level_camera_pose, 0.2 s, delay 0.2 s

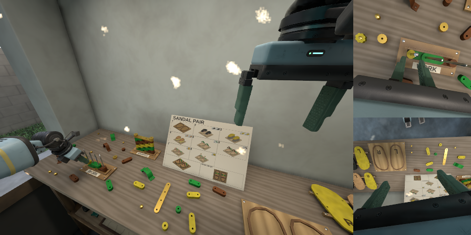R 178 97 191, 0 100 0, -99 0 16, 110. L -497 480 471, 14 92 36, 94 0 -35, 29. Base. Camera 548, 0 43 90, 100 0 0
R545524298500600500401500516110 L376620368514592536594500465029 B500500500

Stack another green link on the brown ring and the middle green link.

R544524298 L394616353514592536593500464029
